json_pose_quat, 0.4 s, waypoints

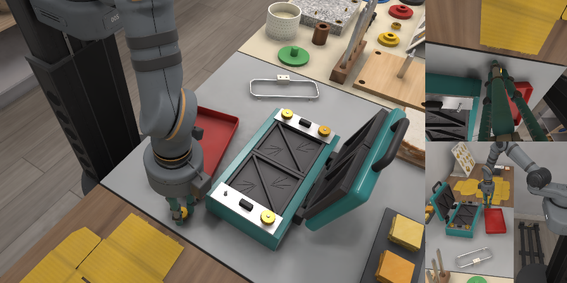R 513 -262 19, 0 0 -100, -59 -81 0, 25. Base. Camera 748 -508 647, -35 54 -77, 84 55 1
{"arm": {"position": [0.513, -0.262, 0.019], "rotation": [0.000, -0.951, 0.309, 0.001], "gripper": 0.025}, "base": [0.000, 0.000, 0.000]}

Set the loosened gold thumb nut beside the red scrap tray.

{"arm": {"gripper": 0.036}}
